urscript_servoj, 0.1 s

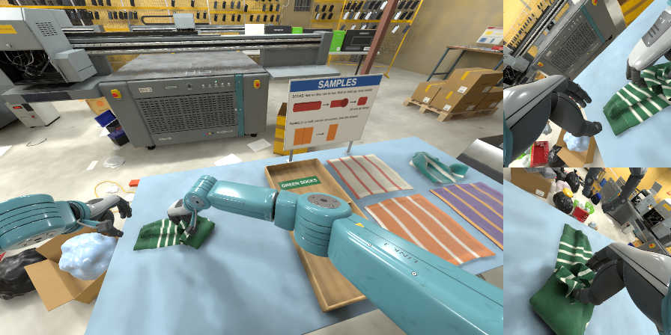R joints 70 -16 -88 54 64 -46 -1, 444 224 850, -1 0 -100, 32 95 -1, 38, tips 15 18 124, 21 72 125, 4 71 125. L joints -8 84 -3 135 39 -65 68, 399 372 939, 0 0 -100, -98 -22 0, 45, tips 15 -17 124, 21 -76 125, 4 -77 125. Torso joints 321. Base. Head 0 42. Camera 147 0 1384, 74 0 -67, 0 -100 0
servoj([1.2187, -0.2757, -1.5327, 0.9460, 1.1179, -0.8049, -0.0093]) # right
rq_move(154) # right
set_thumb([0.015, 0.018, 0.124]) # right
set_index([0.021, 0.072, 0.125]) # right
set_middle([0.004, 0.071, 0.125]) # right
servoj([-0.1362, 1.4645, -0.0507, 2.3534, 0.6834, -1.1278, 1.1899]) # left
rq_move(137) # left
set_thumb([0.015, -0.017, 0.124]) # left
set_index([0.021, -0.076, 0.125]) # left
set_middle([0.004, -0.077, 0.125]) # left
set_torso([0.321])
set_base([0.000, 0.000, 0.0000])
set_head([-0.0011, 0.7346])

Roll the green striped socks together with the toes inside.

servoj([1.2180, -0.2899, -1.5293, 0.9222, 1.1233, -0.8018, -0.0219]) # right
rq_move(166) # right
set_thumb([0.015, 0.022, 0.124]) # right
set_index([0.021, 0.071, 0.125]) # right
set_middle([0.005, 0.072, 0.125]) # right
rq_move(136) # left
set_index([0.021, -0.077, 0.126]) # left
set_head([0.0007, 0.7328])
